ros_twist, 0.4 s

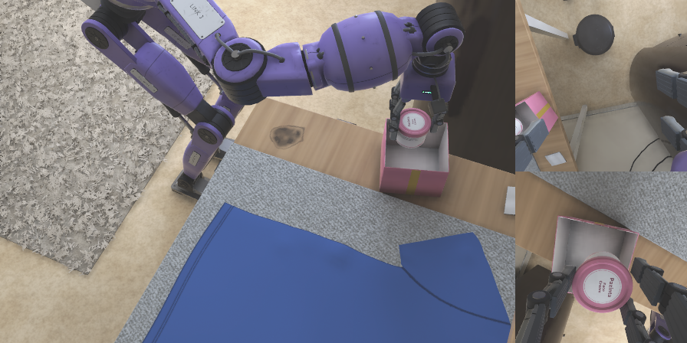R 709 -244 168, -1 0 -100, -96 -28 1, 66. L 614 53 327, 0 0 -100, 0 100 0, 128. Camera 796 -1045 1141, -28 49 -83, 91 42 -6

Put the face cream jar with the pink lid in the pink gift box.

right_twist: {linear: {x: 0.026, y: 0.001, z: -0.007}, angular: {x: 0.00, y: 0.00, z: 0.00}}
right_gripper: {position: 0.050}
left_twist: {linear: {x: 0.000, y: 0.000, z: 0.000}, angular: {x: 0.00, y: 0.00, z: 0.00}}
left_gripper: {position: 0.128}
